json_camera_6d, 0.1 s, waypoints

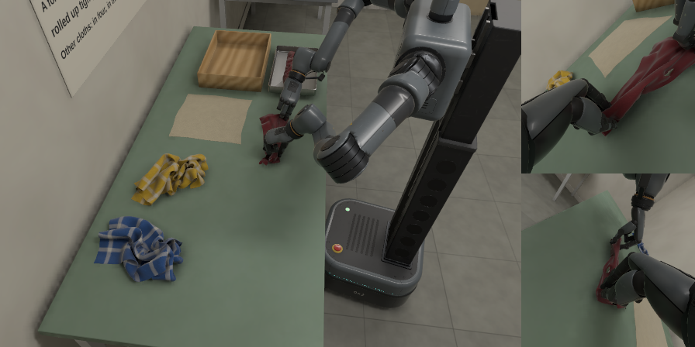R 95 -224 1488, -28 67 69, -27 63 -73, 0, tips 17 42 123, 24 54 126, 6 51 125, -14 43 56. L 53 -73 1359, -2 67 74, 97 20 -16, 3, tips 17 -34 125, 24 -55 125, 6 -53 126, -14 -43 56. Base. Camera 963, 1 -68 -73
{"right": {"position": [0.095, -0.224, 1.488], "rotation": [0.922, 0.388, 0.001, -0.266, 0.634, -0.726], "gripper": 0.000, "thumb": [0.017, 0.042, 0.123], "index": [0.024, 0.054, 0.126], "middle": [0.006, 0.051, 0.125], "ring": [-0.014, 0.043, 0.056]}, "left": {"position": [0.053, -0.073, 1.359], "rotation": [0.259, -0.711, 0.654, 0.966, 0.202, -0.164], "gripper": 0.003, "thumb": [0.017, -0.034, 0.125], "index": [0.024, -0.055, 0.125], "middle": [0.006, -0.053, 0.126], "ring": [-0.014, -0.043, 0.056]}, "base": [0.000, 0.000, 0.000]}

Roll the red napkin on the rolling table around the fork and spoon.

{"right": {"position": [0.098, -0.227, 1.491], "rotation": [0.921, 0.390, -0.002, -0.271, 0.637, -0.722], "gripper": 0.000, "thumb": [0.022, 0.075, 0.105], "index": [0.022, 0.033, 0.116], "middle": [0.006, 0.033, 0.114], "ring": [-0.014, 0.043, 0.056]}, "left": {"position": [0.052, -0.070, 1.358], "rotation": [0.264, -0.706, 0.658, 0.964, 0.205, -0.167], "gripper": 0.000, "thumb": [0.022, -0.075, 0.105], "index": [0.022, -0.036, 0.117], "middle": [0.006, -0.033, 0.115], "ring": [-0.013, -0.043, 0.056]}, "base": [0.000, 0.000, 0.000]}
